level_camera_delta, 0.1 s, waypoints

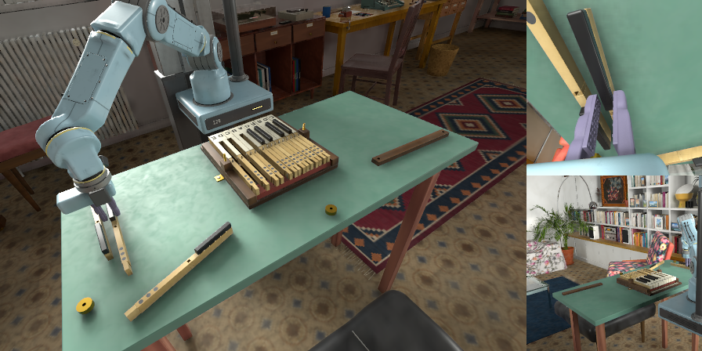R -387 442 443, 0 100 1, 85 -1 53, 16. Base. Camera 479, -5 63 78, 100 8 0

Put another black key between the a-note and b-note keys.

R501500500500498500500 B500500500
